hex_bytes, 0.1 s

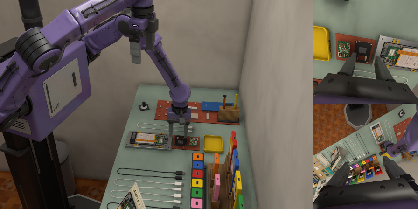R -43 462 972, 0 100 0, 39 0 92, 94. L 92 910 1118, 0 100 0, -99 0 13, 52. Base. Camera 955, 0 56 83, 100 0 0

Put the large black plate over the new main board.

8008008008008008000008057FE802800800800710800800800
